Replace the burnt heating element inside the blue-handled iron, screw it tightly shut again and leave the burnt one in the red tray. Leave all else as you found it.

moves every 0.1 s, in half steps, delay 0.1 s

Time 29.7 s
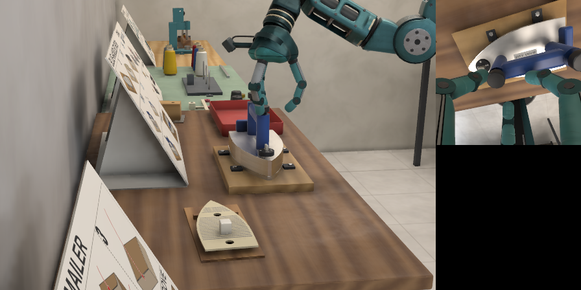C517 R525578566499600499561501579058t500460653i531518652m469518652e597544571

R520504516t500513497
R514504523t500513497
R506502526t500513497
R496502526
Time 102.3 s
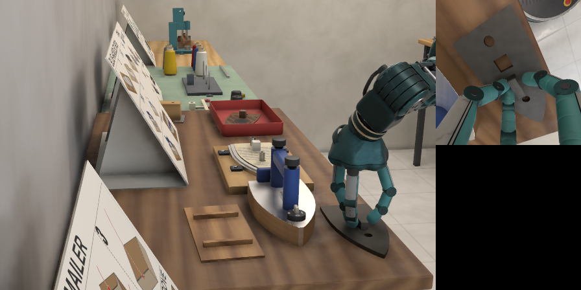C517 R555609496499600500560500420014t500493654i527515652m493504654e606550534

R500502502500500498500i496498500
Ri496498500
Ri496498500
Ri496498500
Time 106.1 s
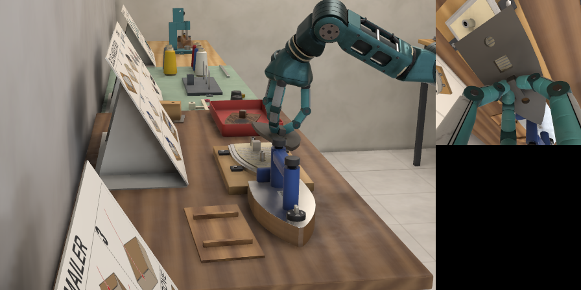C517 R525589566482598498560509420005t500495653i518511651m495503653e611557562

R453518533506500479500
R474514519505500486500
R489506507
R496500500
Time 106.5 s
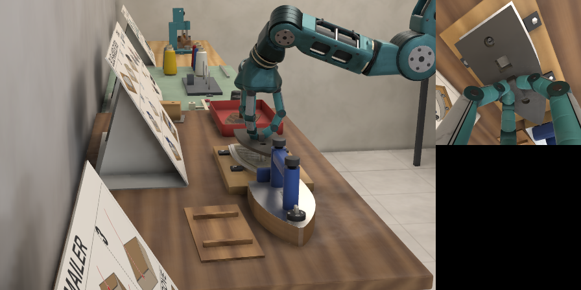C517 R517594573497600501561503420005t500495653i518511651m495503653e595551562

hold
hold
R500496500
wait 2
R502498500500500502500
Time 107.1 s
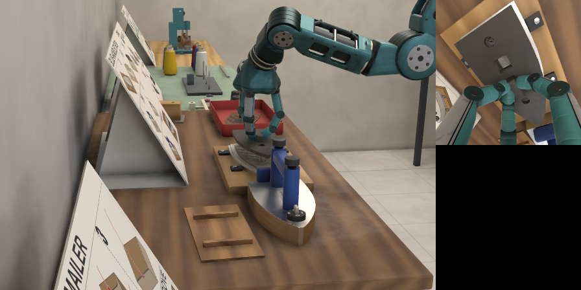C517 R516595573496600502560504420005t500495653i518511651m495503653e594551562

R502502500
R502504500502500502500
R502506500
R502508500
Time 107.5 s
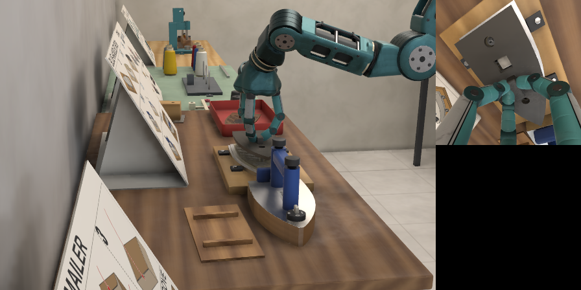C517 R517596573495600502560505421005t500495653i518511651m495503653e595552562

R500508500
R500504500
hold
hold
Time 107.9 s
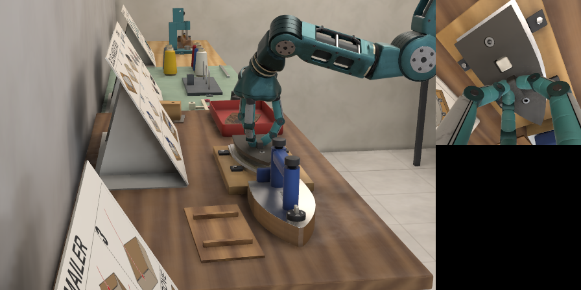C517 R517598573495600503560505421005t500495653i518511651m495503653e596552562

hold
hold
hold
R502494500
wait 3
R502500500
R500504500
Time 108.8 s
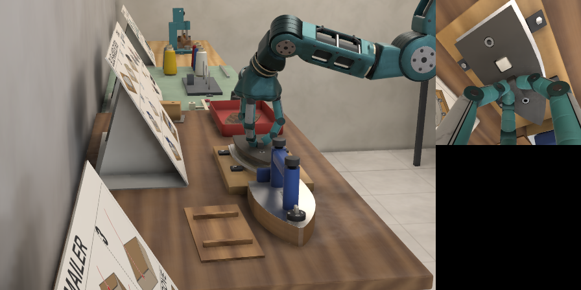C517 R517598573495600502560505421005t500495653i518511651m495503653e596552562

R500508500
R500508500
R502506500
hold
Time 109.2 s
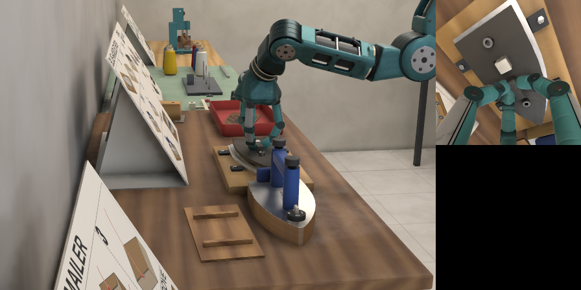C517 R517601573495600502560505420005t500495653i518511651m495503653e596552562

R502498500
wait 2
R502500500t500519487i478487485m528484475
Rt500495500i510506499m496502500
Ri509505498
